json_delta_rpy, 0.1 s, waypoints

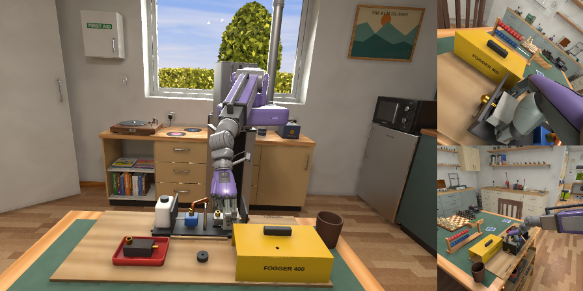R 595 -277 360, 3 9 -100, 96 -27 0, 64, tips 15 5 122, 24 84 123, 6 84 123, -8 29 65, -17 32 57. Base. Camera 1175 -510 758, -92 29 -28, 29 96 5

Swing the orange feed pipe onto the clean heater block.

{"arm": {"position": {"x": 0.0, "y": 0.5, "z": 0.6}, "rotation": {"roll": -0.5, "pitch": 0.1, "yaw": 0.0}, "grip": 0.77, "thumb": {"thumb_x": 0.0, "thumb_y": -1.0, "thumb_z": 0.0}, "index": {"index_x": 0.0, "index_y": 6.0, "index_z": 0.0}, "middle": {"middle_x": 0.0, "middle_y": 5.5, "middle_z": 0.5}, "ring": {"ring_x": -1.0, "ring_y": 0.9, "ring_z": 5.2}, "little": {"little_x": 0.0, "little_y": 0.0, "little_z": 8.0}}, "base": {"forward": 0.2, "left": -0.1, "turn_left": 0.0}}
